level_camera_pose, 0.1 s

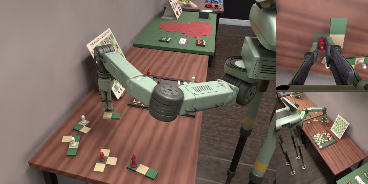R -132 622 897, 0 100 0, -9 0 -100, 16. Base. Camera 731, 0 53 85, 100 -1 0
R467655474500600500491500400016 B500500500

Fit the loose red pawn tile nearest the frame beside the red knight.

R477650486500600500509500400000
